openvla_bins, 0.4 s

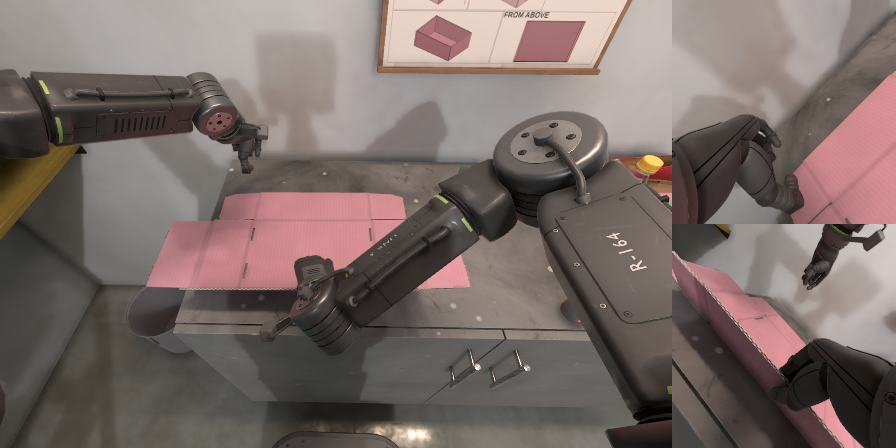R -52 118 573, -5 49 87, -22 -85 47, 2, tips 14 30 104, 18 46 106, 4 43 104, -10 40 102, -23 41 92. L -175 -129 665, -1 69 72, -10 72 -69, 25, tips 13 -13 90, 13 -66 91, 5 -36 63, -8 -33 56, -18 -33 50. Base. Head 2 51. Camera 1381, 0 -62 -78

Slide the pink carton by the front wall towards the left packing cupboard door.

129 109 98 128 127 127 89 127 115 127 128 140 127 128 141 128 128 141 128 128 145 128 198 127 159 128 119 117 80 128 128 128 128 128 128 128 128 128 128 128 128 128 128 128 128 128 128 128 128
